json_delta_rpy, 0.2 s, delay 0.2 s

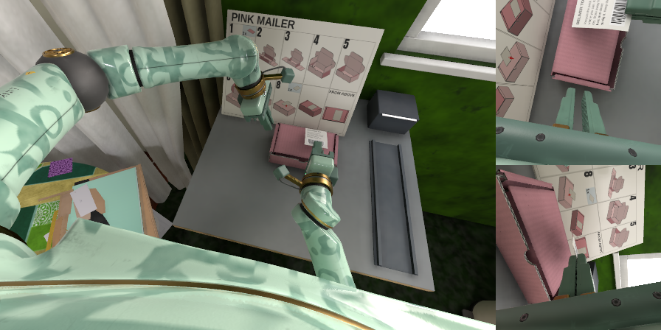R 470 -87 906, 97 -1 -24, 24 2 97, 0. L 519 52 906, 4 -37 -93, -100 0 -4, 12. Base. Camera 114 15 1377, 48 11 -87, 23 -97 0

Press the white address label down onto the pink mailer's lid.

{"right": {"position": {"x": -1.1, "y": 0.2, "z": -4.5}}, "left": {"position": {"x": 3.0, "y": -15.5, "z": -0.1}, "rotation": {"roll": 2.5, "pitch": 0.0, "yaw": 0.0}}}
